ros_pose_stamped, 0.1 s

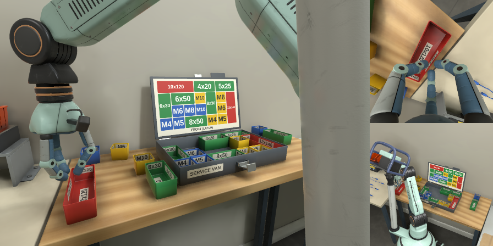R 293 433 78, 0 -1 -100, -4 100 -1, 15, tips 0 -16 147, 13 8 146, -13 8 147. Base. Camera -134 351 268, 89 -40 -23, -41 -91 0
pose: {position: {x: 0.2926, y: 0.4327, z: 0.0782}, orientation: {x: 0.021, y: -1.000, z: 0.006, w: 0.001}}
gripper: {position: 0.0151}
thumb: {thumb_x: 0.0000, thumb_y: -0.0159, thumb_z: 0.1466}
index: {index_x: 0.0132, index_y: 0.0078, index_z: 0.1463}
middle: {middle_x: -0.0133, middle_y: 0.0077, middle_z: 0.1466}
base: {forward: 0.0000, left: 0.0000, turn_left: 0.000}

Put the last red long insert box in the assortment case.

pose: {position: {x: 0.2915, y: 0.4413, z: 0.0652}, orientation: {x: 0.022, y: -1.000, z: 0.002, w: 0.001}}
thumb: {thumb_x: 0.0000, thumb_y: -0.0162, thumb_z: 0.1468}
index: {index_x: 0.0125, index_y: 0.0083, index_z: 0.1465}
middle: {middle_x: -0.0137, middle_y: 0.0078, middle_z: 0.1468}
base: {forward: -0.0001, left: 0.0000, turn_left: 0.000}
